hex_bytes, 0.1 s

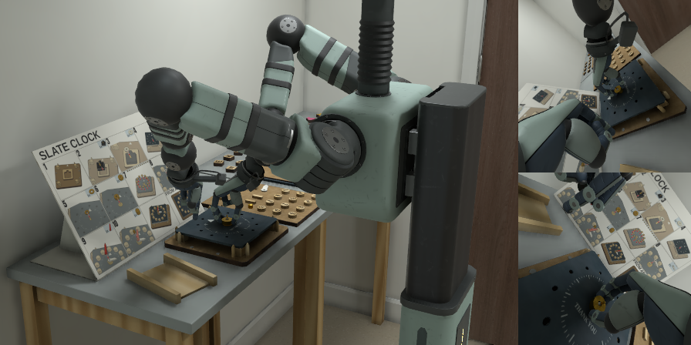R -72 690 1594, 1 100 0, -93 1 37, 17, tips 13 25 104, 19 56 105, 5 54 104, -8 35 47. L -140 631 1475, -1 100 0, -6 0 -100, 0, tips 18 -37 67, 14 -41 105, 5 -36 62, -8 -34 55. Base. Camera 741, 0 34 94, 100 0 0

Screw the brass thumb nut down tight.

80A8047F27E7813981F767FD7A583180D82B8107F782F8198008008007FC805801800800800FFF800800800800800800800800800800800800800800800
